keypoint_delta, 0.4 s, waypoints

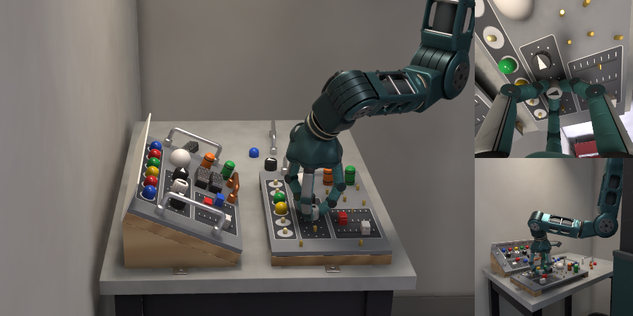R 135 641 1253, -1 100 0, 68 1 -73, 18, tips 0 -17 151, 15 9 151, -15 9 151. Base. Camera 1546, 0 40 92, 100 -1 0

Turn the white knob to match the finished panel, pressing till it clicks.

R500514499486500518520499483t500538471i456474454m544474453 B500500500
